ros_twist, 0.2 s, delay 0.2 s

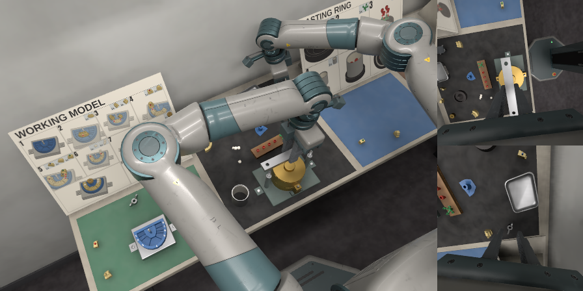R 730 -170 902, -9 -25 -96, 94 -34 0, 38. L 462 -1 1010, 0 1 -100, -100 3 0, 24. Base. Camera 162 344 1810, 45 -20 -87, -47 -88 -4

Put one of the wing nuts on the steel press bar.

right_twist: {linear: {x: 0.000, y: 0.000, z: 0.000}, angular: {x: 0.00, y: 0.00, z: 0.00}}
right_gripper: {position: 0.038}
left_twist: {linear: {x: 0.000, y: -0.001, z: -0.003}, angular: {x: 0.00, y: 0.00, z: 0.00}}
left_gripper: {position: 0.001}
cmd_vel: {linear: {x: 0.000, y: 0.000}, angular: {z: 0.00}}
